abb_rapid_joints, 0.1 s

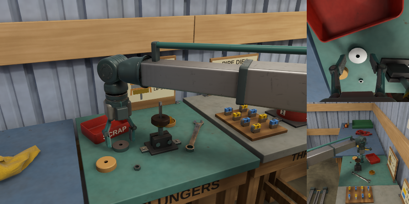R joints 50 89 211 209 0 -89 -144, 622 -670 19, 0 0 -100, -100 -8 0, 63. Torso joints 584. Camera 743 -51 401, -33 -87 -38, -93 36 -2
MoveAbsJ [49.5,88.9,210.9,209.2,0.0,-88.7,-143.9], vmax, fine, tool0;
g_MoveTo 63.4;
Set_torso [584.0];

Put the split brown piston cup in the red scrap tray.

MoveAbsJ [50.0,92.6,205.1,203.5,0.0,-92.3,-144.4], vmax, fine, tool0;
g_MoveTo 76.4;
